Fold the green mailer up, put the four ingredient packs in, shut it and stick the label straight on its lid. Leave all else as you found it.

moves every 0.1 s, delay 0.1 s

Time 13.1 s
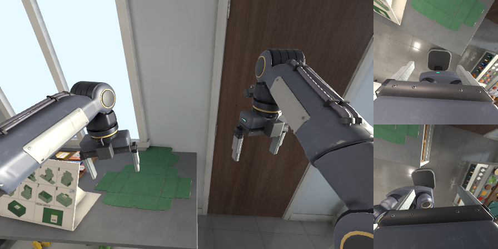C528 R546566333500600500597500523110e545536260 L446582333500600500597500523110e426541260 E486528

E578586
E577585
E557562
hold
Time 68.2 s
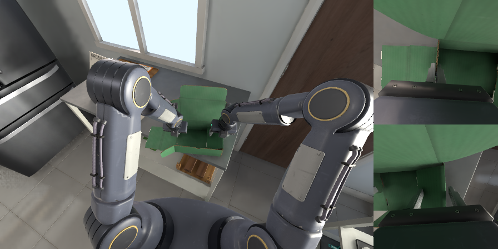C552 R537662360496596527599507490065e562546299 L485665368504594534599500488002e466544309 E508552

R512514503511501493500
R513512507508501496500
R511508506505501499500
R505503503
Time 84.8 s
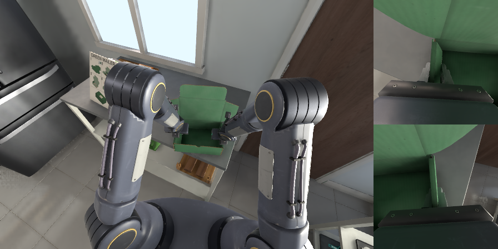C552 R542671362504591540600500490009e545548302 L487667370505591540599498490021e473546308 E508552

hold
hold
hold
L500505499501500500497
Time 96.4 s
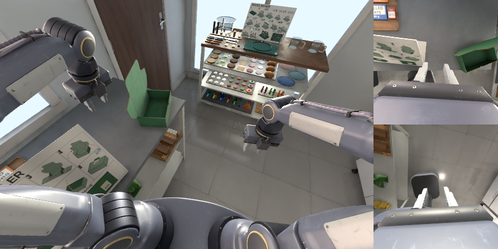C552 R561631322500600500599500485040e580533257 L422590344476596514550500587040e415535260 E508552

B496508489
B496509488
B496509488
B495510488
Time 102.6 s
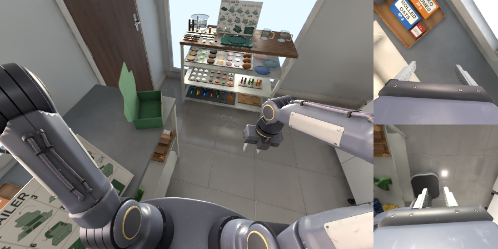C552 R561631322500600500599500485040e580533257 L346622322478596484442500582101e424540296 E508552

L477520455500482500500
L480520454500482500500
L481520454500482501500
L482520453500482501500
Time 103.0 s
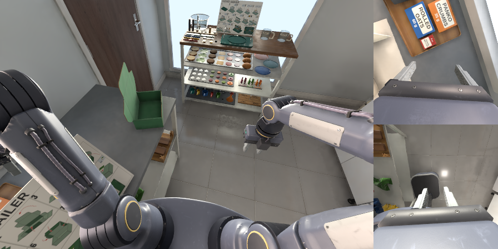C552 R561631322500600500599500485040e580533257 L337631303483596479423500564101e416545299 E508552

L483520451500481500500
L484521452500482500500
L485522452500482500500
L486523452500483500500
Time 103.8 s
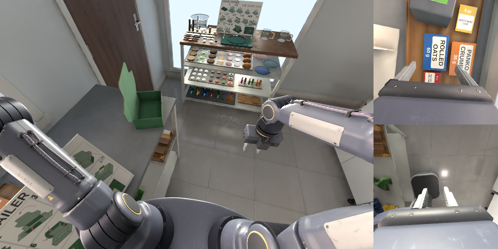C552 R561631322500600500599500485040e580533257 L325650266494596473403501525101e397559298 E508552

L498505489
hold
hold
hold
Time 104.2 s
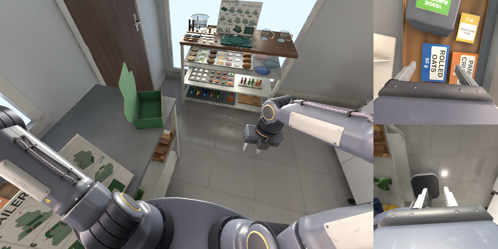C552 R561631322500600500599500485040e580533257 L323654259493596473403500525101e393561296 E508552

L502517501
L503534502
L503536501
L502524500
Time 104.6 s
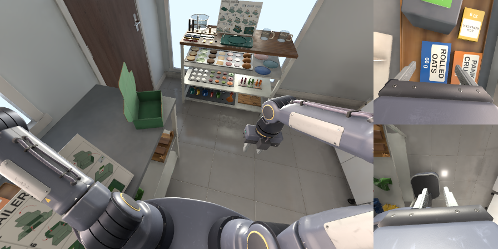C552 R561631322500600500599500485040e580533257 L324663260493596473403500525101e390566298 E508552

L502512500
L501504499
hold
hold
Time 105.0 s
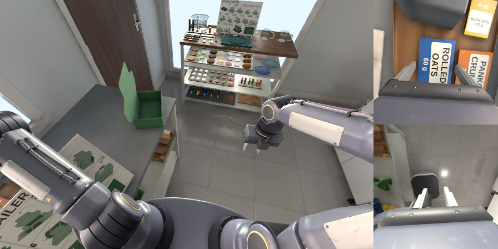C552 R561631322500600500599500485040e580533257 L324668260493596473403500525101e389568298 E508552

L502499499
L503499499
L503502499
L502505499
L501507499
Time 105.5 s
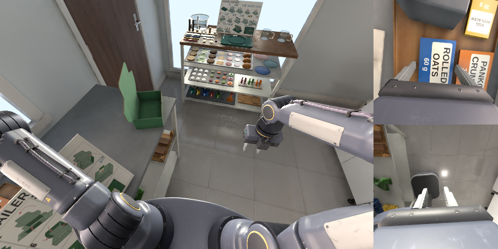C552 R561631322500600500599500485040e580533257 L324668260493596473403500525101e389568298 E508552

L500506499
L501503499
hold
L501499499
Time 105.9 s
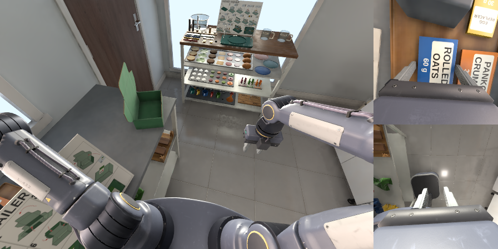C552 R561631322500600500599500485040e580533257 L325671260493596473403500525101e389570299 E508552

hold
L501499499500500500497
hold
L501499499
hold
L501499499500500500497
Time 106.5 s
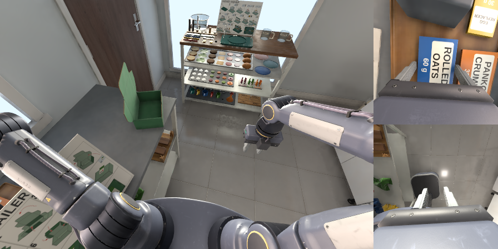C552 R561631322500600500599500485040e580533257 L325671260493596473403500525098e389570299 E508552

hold
L501499499500500500497
hold
L501499499501500500497
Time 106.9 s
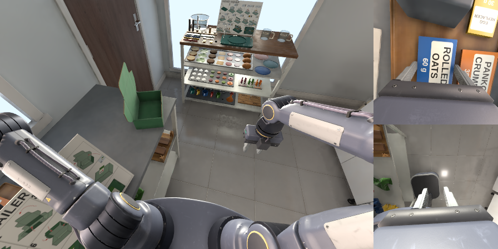C552 R561631322500600500599500485040e580533257 L325671260493596473403500525094e389570299 E508552

hold
hold
hold
L501495499500500500500
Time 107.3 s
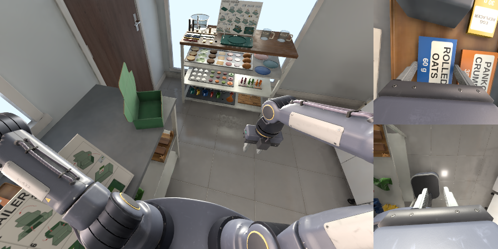C552 R561631322500600500599500485040e580533257 L325671260493596474403500525093e389569298 E508552

L501490499
L500485499
L502481502
L511476516
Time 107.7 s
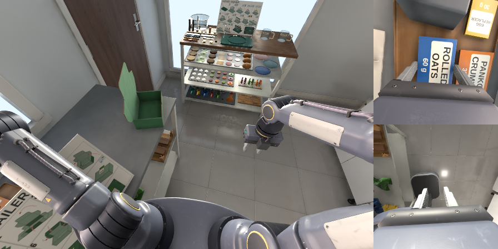C552 R561631322500600500599500485040e580533257 L325667260493596473403500525093e390568298 E508552

L521471531500501500500e529477514
L526469541500504500500
L525469543500507500500
L523469543500509500500
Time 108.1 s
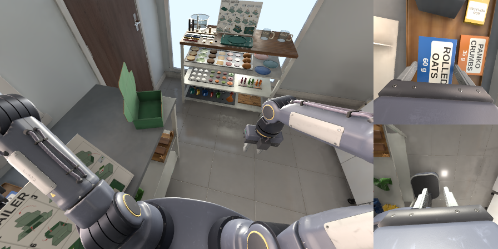C552 R561631322500600500599500485040e580533257 L332655273492596474404500528093e400559302 E508552

L523469543500510500500
L524470542500509500500
L524470543500509500500
L525470543500510499500
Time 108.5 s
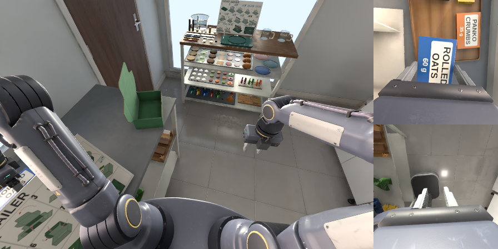C552 R561631322500600500599500485040e580533257 L342643292488596475409499541093e415548303 E508552

L525471542500510499500
L525470542500510500500
L525470541500509500500
L527470542500510500500
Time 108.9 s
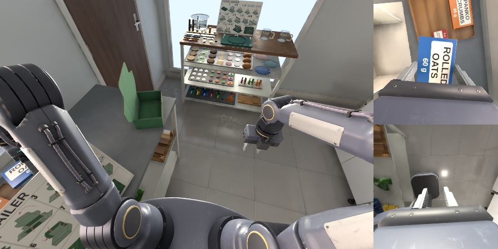C552 R561631322500600500599500485040e580533257 L352631310485596477416500554093e426541300 E508552

L529470541500510500500
L530470540500510500500
L531471538500509499500
L534472537500510499500
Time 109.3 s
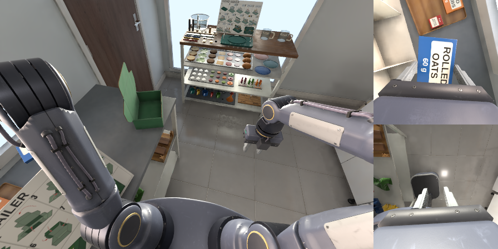C552 R561631322500600500599500485040e580533257 L364618327482596479424500565093e435537297 E508552

L537473534500510500500
L541474531500510500500
L544475527500509500500
L547478523500509500500
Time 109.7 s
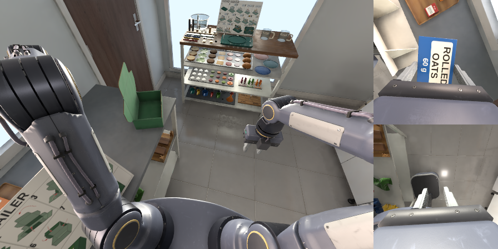C552 R561631322500600500599500485040e580533257 L380607342479596482434500575093e442535295 E508552

L549482519500509500500
L553486516500510499500
L555490513500510499500
L556495511500510500500e522496491
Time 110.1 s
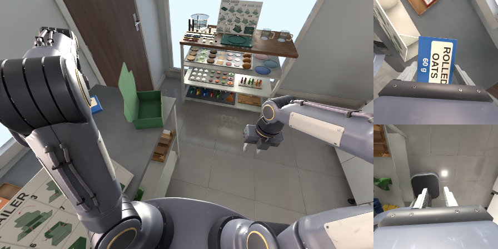C552 R561631322500600500599500485040e580533257 L400600350477596485445500584093e449532290 E508552

L557498511500510500500
L557502513500510500500
L555505514500509499500
L552508517500509499500
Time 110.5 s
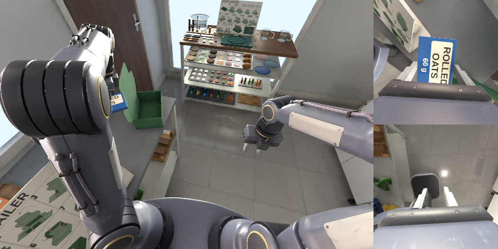C552 R561631322500600500599500485040e580533257 L424601355475596488458500591093e458532287 E508552

L551511521500510500500
L547517527500510500500
L540522531500510500500
L531528535501510499500
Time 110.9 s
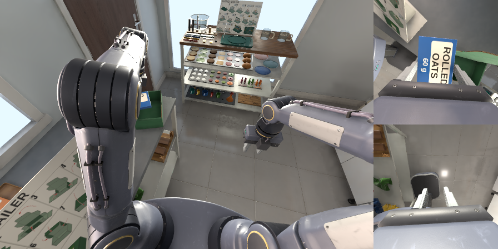C552 R561631322500600500599500485040e580533257 L444607366473596491471500596093e468535292 E508552

L522532538501509499500
L512536541500509499500
L503536541500508500500
L495537541501505500500
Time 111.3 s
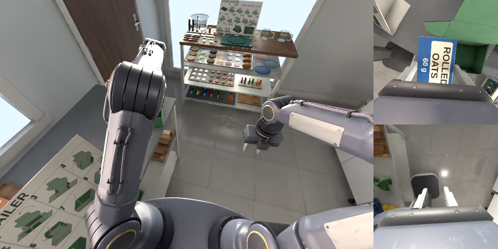C552 R561631322500600500599500485040e580533257 L453621382473596495484501599093e474545307 E508552

L489537540
L484537539
L481537538
L481532533
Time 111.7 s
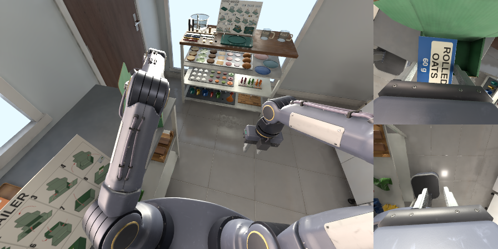C552 R561631322500600500599500485040e580533257 L449637399473596496487501599093e473560323 E508552

L481527528
L485518520
L489512513
L495505506
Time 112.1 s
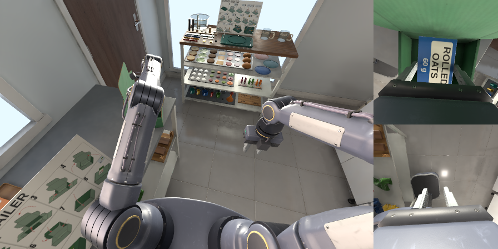C552 R561631322500600500599500485040e580533256 L443647409473596496487501599093e467575334 E508552

hold
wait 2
L499499499
hold
L498499499
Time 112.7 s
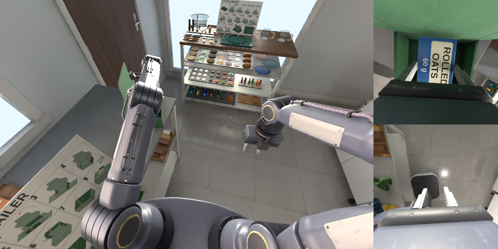C552 R561631322500600500599500485040e580533257 L442648411473596496487500599093e466577336 E508552

hold
hold
hold
L496503497
L494508496
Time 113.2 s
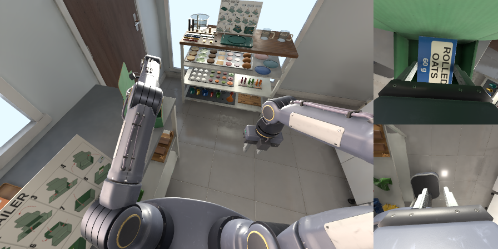C552 R561631322500600500599500485040e580533257 L441648411473596496487500599093e466577336 E508552

L495520497
L498532498
L499538499
L500537499
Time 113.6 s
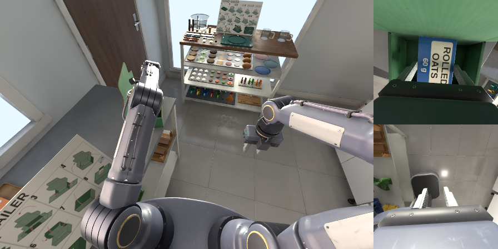C552 R561631322500600500599500485040e580533257 L440657410473596496487500599093e466579337 E508552

L499529499
L498519498
L498512498
L499508499
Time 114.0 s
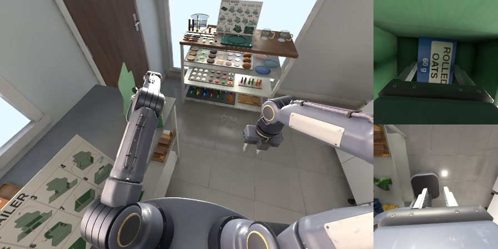C552 R561631322500600500599500485040e580533256 L439670410473596496487500599093e466586339 E508552

hold
hold
L500501499
hold
L500499499
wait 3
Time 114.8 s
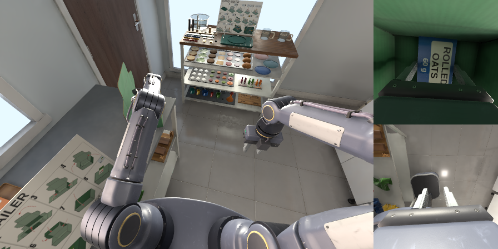C552 R561631322500600500599500485040e580533257 L439671410473596496487500599093e466586340 E508552

L500499499500500500512
hold
hold
hold
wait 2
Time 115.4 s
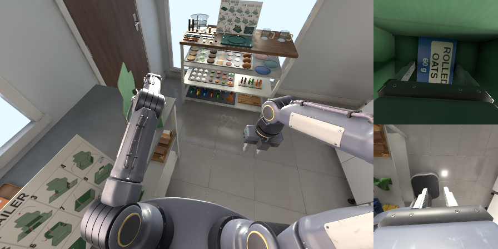C552 R561631322500600500599500485040e580533257 L439671410473596496487500599105e466586340 E508552

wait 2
L499498499
L499483499
L500463499
L501449499
L500447497
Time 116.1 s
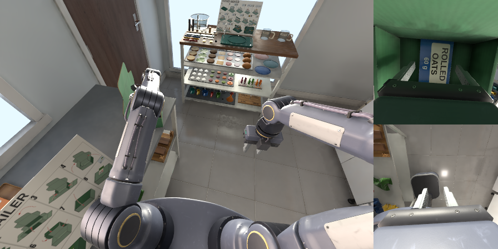C552 R561631322500600500599500485040e580533257 L439659410473596496487500599105e466580337 E508552

L502452484
L505459467
L507464456500501500500
L506464454500503500500
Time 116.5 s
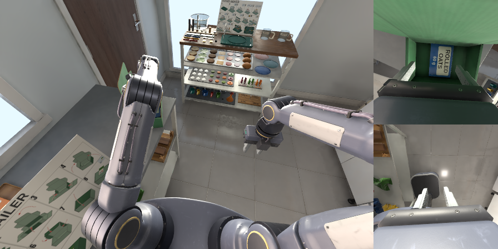C552 R561631322500600500599500485040e580533257 L441641399473596497487500599105e469562327 E508552

L503464454500503500500
L501465454499503500500
L498465454499503500500
L494465453499503500500
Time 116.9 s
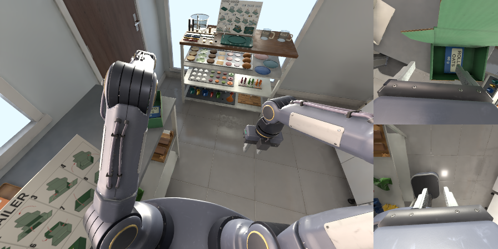C552 R561631322500600500599500485040e580533257 L442627380473596498493500600105e468544308 E508552

L487467454500503500500
L481468455500503501500
L472472459499503501500e476479459
L463477465499503500500e471485465
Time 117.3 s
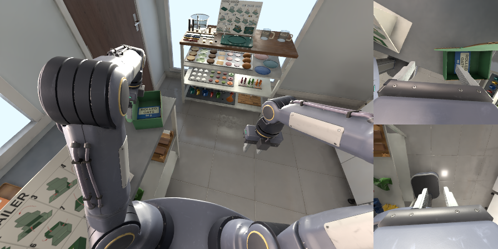C552 R561631322500600500599500485040e580533257 L435614363473596500497499600105e460532289 E508552

L453485473499503500500e468490475
L447491480500503500500e469495484
L443497488500503501500e474499494
L442501493500503501500
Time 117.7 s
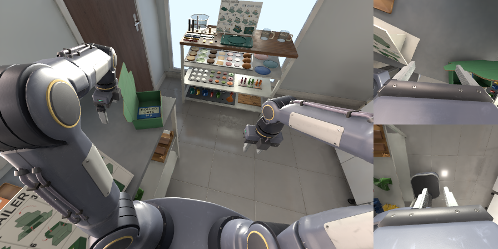C552 R561631322500600500599500485040e580533257 L417610354473596501501500600105e450529281 E508552

L443505495500503501500
L445508494500503500500
L445510492500504500500
L446511489500504500500
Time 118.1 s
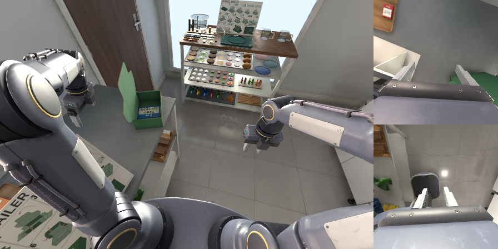C552 R561631322500600500599500485040e580533257 L393613352473596502506500600105e441531283 E508552

L448513484500503501500
L449515480500503501500
L452515476501503500500
L453516471501503500500
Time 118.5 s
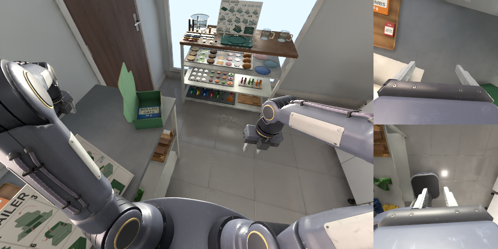C552 R561631322500600500599500485040e580533257 L369620344473596503512500599105e433534287 E508552

L457516468500503500500
L459516466500503501500
L460516463500504501500
L462516461500504500500
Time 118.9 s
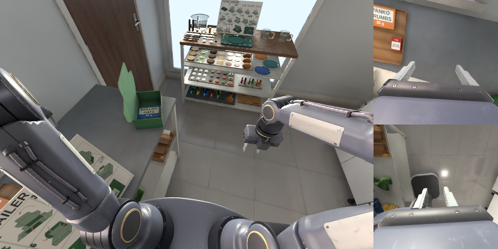C552 R561631322500600500599500485040e580533257 L351627330473596504517500599105e425536288 E508552

L463515460500503500500
L463515459500503500500
L464515458500503500500
L466515458500503500500
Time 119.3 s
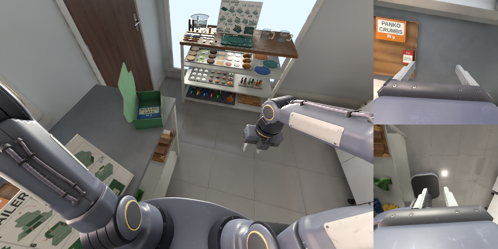C552 R561631322500600500599500485040e580533257 L337633316474596505521500598105e419539289 E508552

L466515457500503501500
L466515457500503501500
L466515456
L467515456500501500500
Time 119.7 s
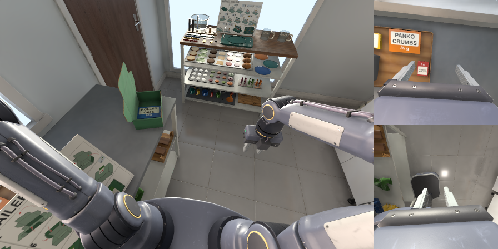C552 R561631322500600500599500485040e580533257 L323640299474596507525500597105e408544289 E508552

L467515455
L468514455
L470512459
L475509466
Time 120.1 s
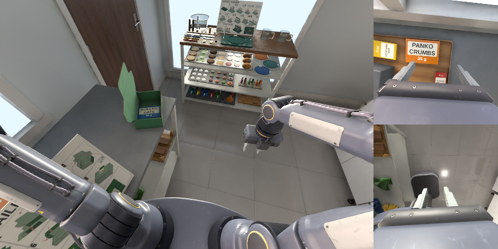C552 R561631322500600500599500485040e580533257 L309646280474596507525500597105e395554286 E508552

L481507474
L487505481
L493502490
hold
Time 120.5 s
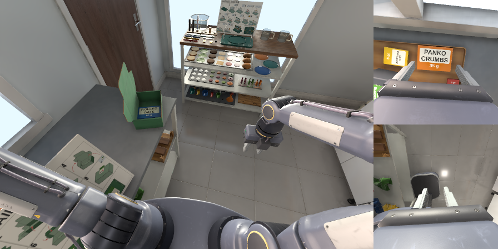C552 R561631322500600500599500485040e580533257 L301649271474596507525500597105e387561283 E508552

hold
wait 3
L502498499
L503498499
hold
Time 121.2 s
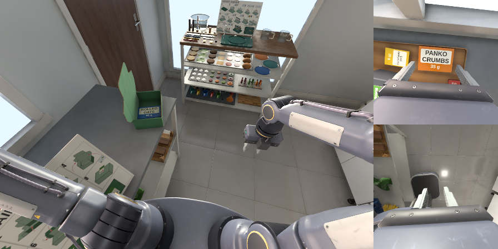C552 R561631322500600500599500485040e580533257 L301649271474596507525500597105e387562282 E508552

hold
hold
L501508499501500500460
L502516499501500500460
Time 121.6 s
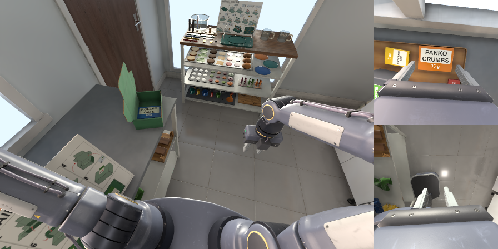C552 R561631322500600500599500485040e580533257 L301649271473596507525500597105e387561282 E508552

L502521498500500500460
L501519498
L502520499
L502519499500500501460e494510504
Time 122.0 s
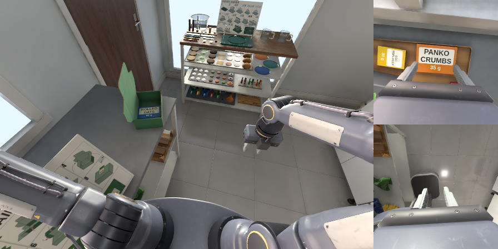C552 R561631322500600500599500485040e580533257 L302658270474596507525500597084e385564282 E508552

L502520499500500500473
L501521499
L501517499
L501511499
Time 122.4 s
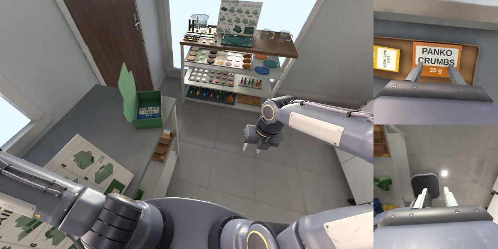C552 R561631322500600500599500485040e580533257 L302667270474596507525500597065e382569283 E508552

L502505500
hold
hold
hold
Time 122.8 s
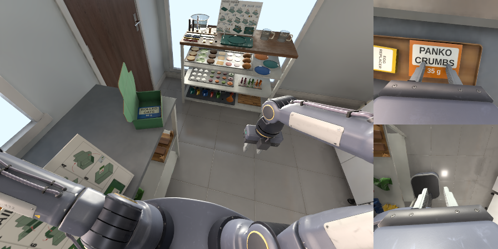C552 R561631322500600500599500485040e580533257 L302669270474596507525500597050e381570283 E508552

hold
L500500498
L500501497501500501500
L503501495
L507501492
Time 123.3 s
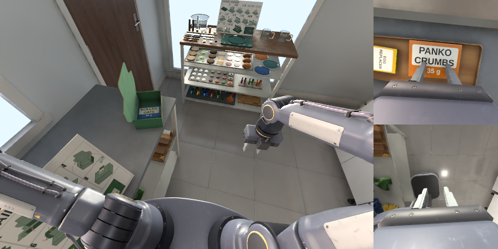C552 R561631322500600500599500485040e580533257 L302669270473596508525499597049e381570283 E508552

L511501490
L514501488
L517501486
L519501486
